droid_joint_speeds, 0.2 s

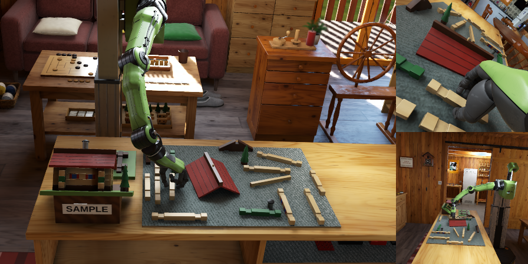R joints -53 73 40 49 75, 154 -707 28, 0 1 -100, 100 -4 0, 26, tips 15 26 124, 24 68 125, 6 68 125, -10 40 66. Torso joints 732. Base. Camera 38 -2123 1036, 12 87 -49, 99 -9 8

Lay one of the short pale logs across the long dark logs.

[0.01, -0.02, 0.03, -0.07, -0.03, 0.72, 0.000, 0.000, 0.000, 0.000, 0.000, 0.000, 0.000, 0.000, 0.000, 0.000, 0.000, 0.000, 0.000, 0.000, 0.000, 0.00]
